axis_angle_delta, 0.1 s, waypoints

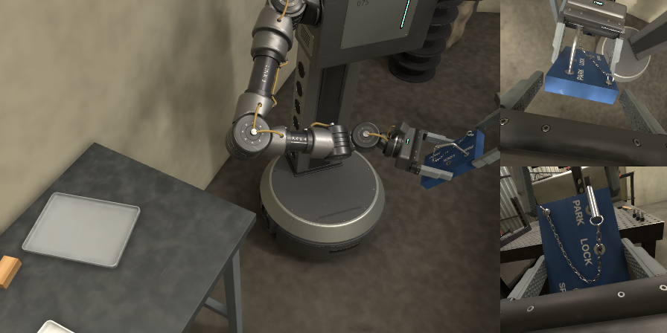R 548 12 156, 61 79 0, 79 -61 -1, 100. L 576 52 229, -28 -37 -89, -80 60 0, 110. Camera 1132 -673 1047, -61 18 -77, 29 96 0

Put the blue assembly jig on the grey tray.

right position: 0.4 -4.1 -0.2; rotation: 0.32 0.38 -0.87 5.3; gripper: 9.0
left position: 0.9 1.4 3.6; rotation: -0.43 0.09 0.90 0.5
